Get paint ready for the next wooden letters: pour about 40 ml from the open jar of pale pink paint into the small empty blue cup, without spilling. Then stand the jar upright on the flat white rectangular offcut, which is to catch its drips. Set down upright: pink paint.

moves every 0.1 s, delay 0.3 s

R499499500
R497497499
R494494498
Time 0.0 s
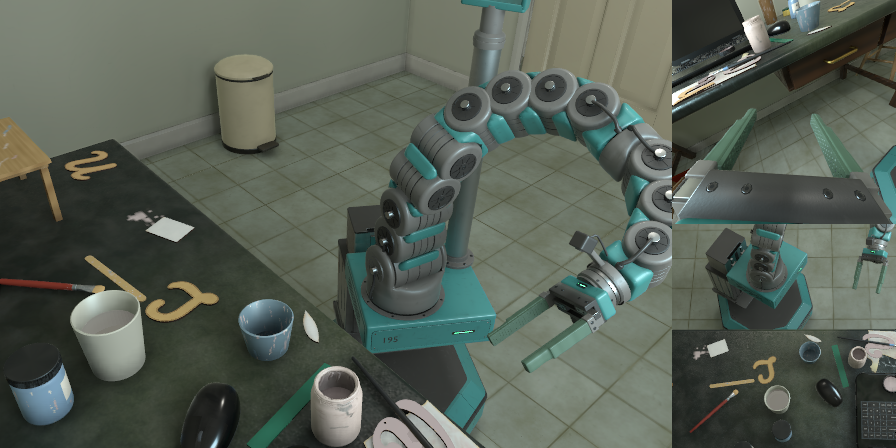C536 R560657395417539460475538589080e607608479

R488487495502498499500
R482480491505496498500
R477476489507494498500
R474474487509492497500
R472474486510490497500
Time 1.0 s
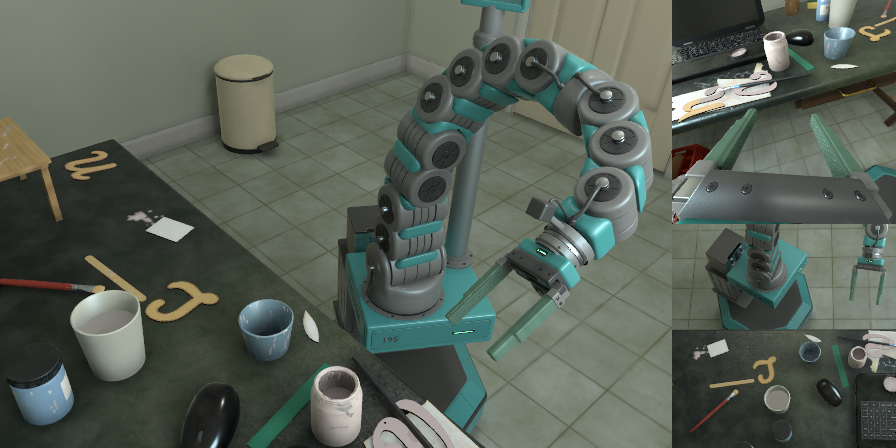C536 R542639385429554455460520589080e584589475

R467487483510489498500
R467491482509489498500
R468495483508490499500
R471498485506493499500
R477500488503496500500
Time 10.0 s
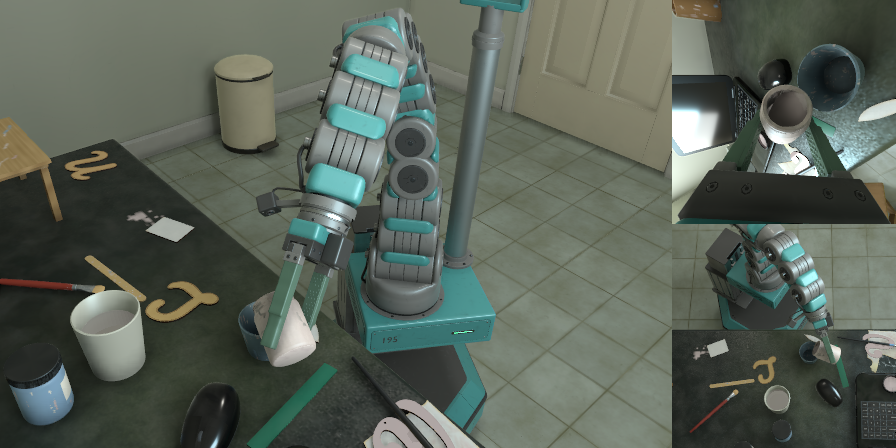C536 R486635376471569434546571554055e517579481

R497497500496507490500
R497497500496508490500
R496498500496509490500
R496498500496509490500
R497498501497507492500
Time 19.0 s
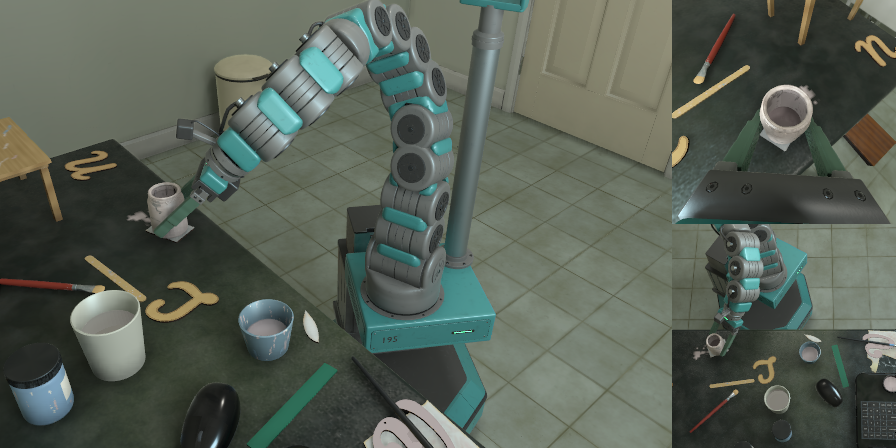C536 R432646457429571501501500600055e511583507

hold
hold
hold
hold
R504495499
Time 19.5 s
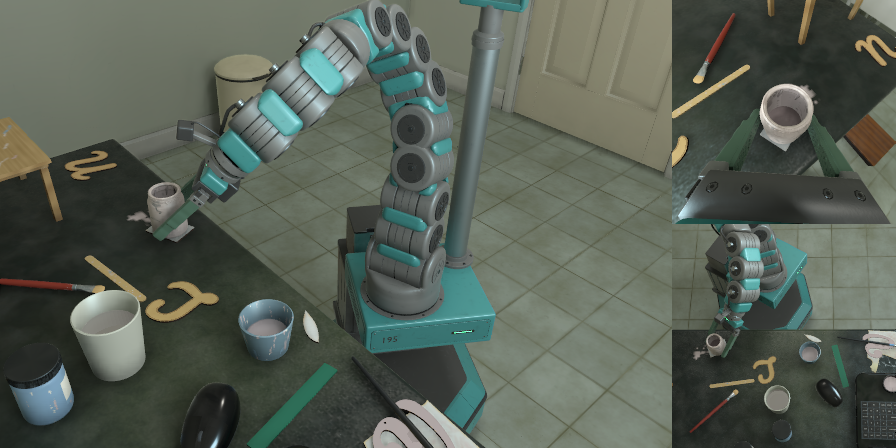C536 R432647457429571501501500600070e511584507

R509490499
R517480499
R524470500
R527466500
R526466499
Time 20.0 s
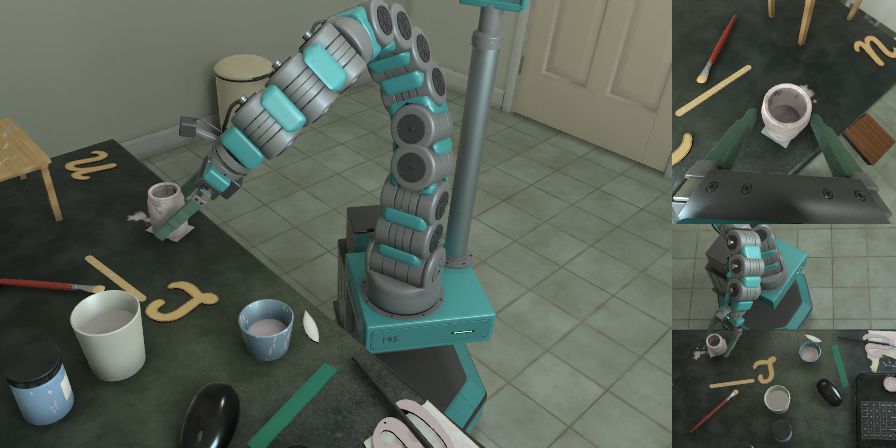C536 R433645457429571501501500600080e512583508

R520472499
R513481499
R506491499
hold
hold
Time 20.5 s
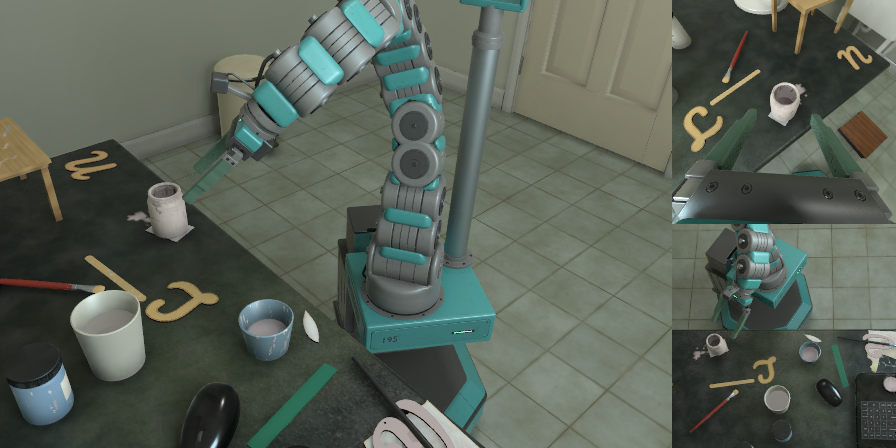C536 R447627457429571500501501600080e521577512

hold
hold
R500499499
hold
R499500499
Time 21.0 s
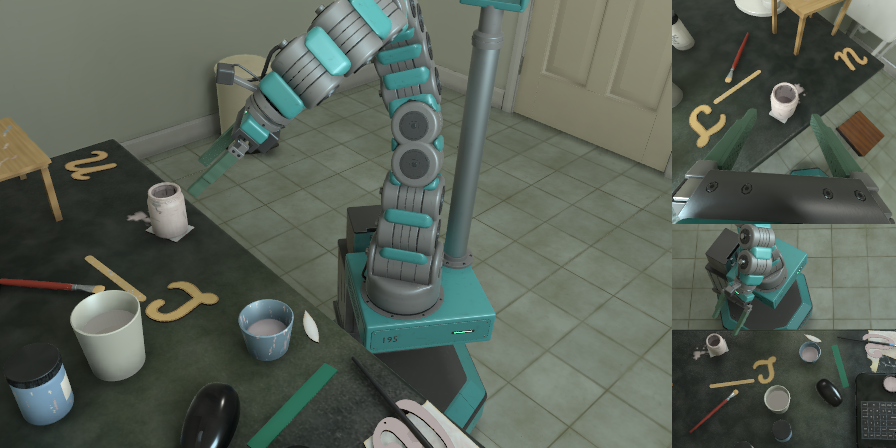C536 R448625456429571501501500600080e522576511

hold
hold
hold
hold
hold
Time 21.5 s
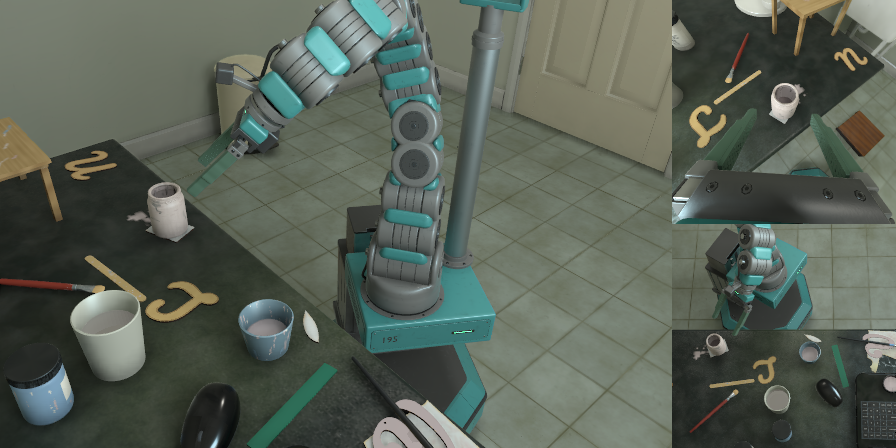C536 R448625456429571501501500600080e522576511

hold
hold
hold
hold
hold
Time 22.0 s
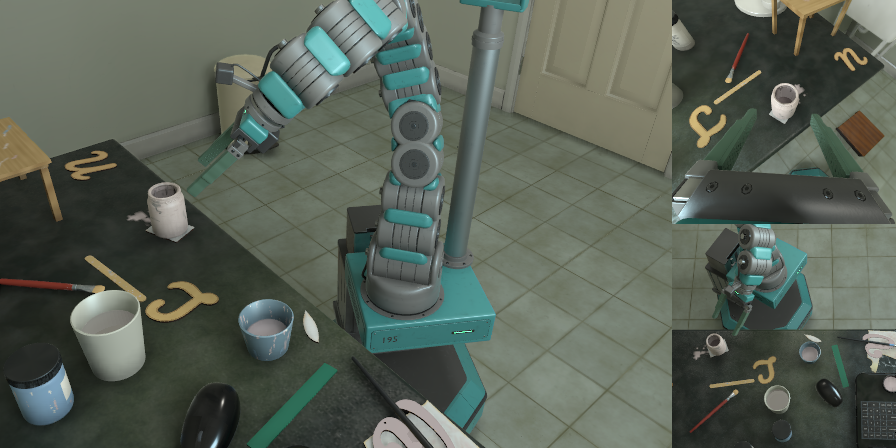C536 R448625456429571501501500600080e522576511

hold
hold
hold
hold
hold
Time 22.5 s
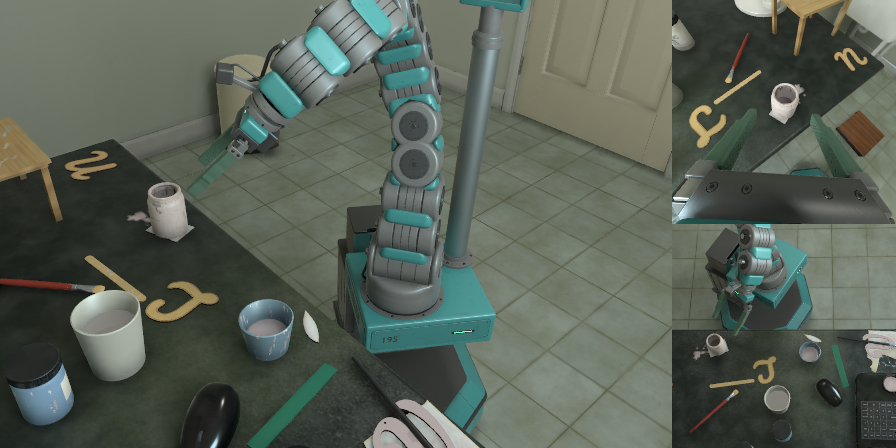C536 R448625456429571501501500600080e522576511

hold
hold
hold
hold
hold
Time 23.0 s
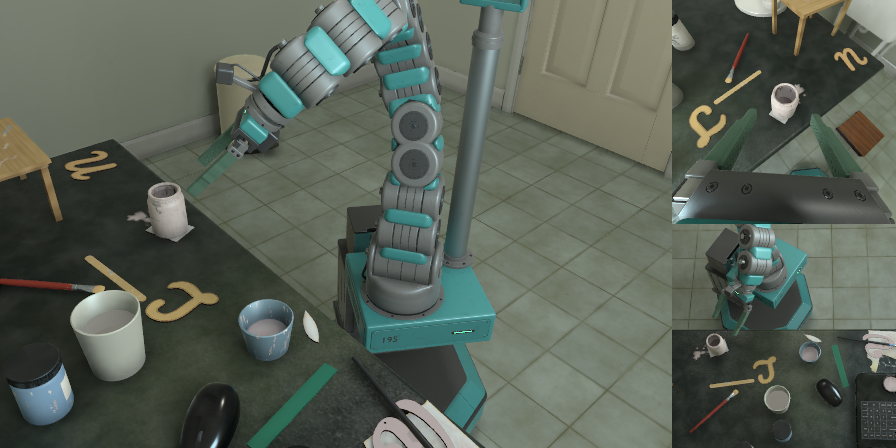C536 R448625456429571501501500600080e522576511

done
